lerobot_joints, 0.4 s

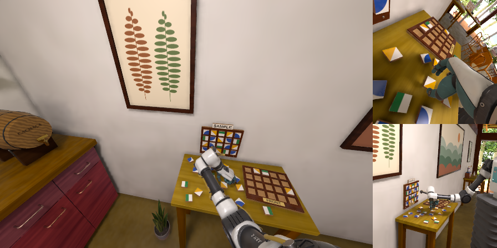R joints 21 17 73 -18 -112 114, 399 -456 44, 0 0 -100, -59 -80 0, 45, tips 15 17 124, 24 77 125, 6 77 125, -10 40 66, -22 39 59. Torso joints 454. Base. Camera 72 -43 730, 77 -37 -51, -43 -90 0
{"j1.pos": 21.2, "j2.pos": 16.6, "j3.pos": 72.7, "j4.pos": -18.1, "j5.pos": -112.1, "j6.pos": 113.6, "grip.pos": 47, "thumb_x.pos": 15.0, "thumb_y.pos": 16.9, "thumb_z.pos": 124.2, "index_x.pos": 23.8, "index_y.pos": 76.9, "index_z.pos": 125.4, "middle_x.pos": 6.4, "middle_y.pos": 77.0, "middle_z.pos": 125.2, "ring_x.pos": -10.0, "ring_y.pos": 40.4, "ring_z.pos": 65.9, "little_x.pos": -21.5, "little_y.pos": 38.9, "little_z.pos": 59.3, "t1.pos": 454.0, "forward.pos": 0.0, "left.pos": 0.0, "turn_left.pos": 0.0}

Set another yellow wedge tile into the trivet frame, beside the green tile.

{"j1.pos": 19.7, "j2.pos": 16.0, "j3.pos": 74.0, "j4.pos": -18.4, "j5.pos": -111.8, "j6.pos": 113.8, "grip.pos": 47, "thumb_x.pos": 14.8, "thumb_y.pos": 16.7, "thumb_z.pos": 124.2, "index_x.pos": 23.7, "index_y.pos": 77.2, "index_z.pos": 125.4, "middle_x.pos": 6.4, "middle_y.pos": 77.1, "middle_z.pos": 125.2, "ring_x.pos": -10.0, "ring_y.pos": 40.3, "ring_z.pos": 65.6, "little_x.pos": -21.3, "little_y.pos": 38.9, "little_z.pos": 59.4, "t1.pos": 454.1, "forward.pos": 0.0, "left.pos": 0.0, "turn_left.pos": 0.0}
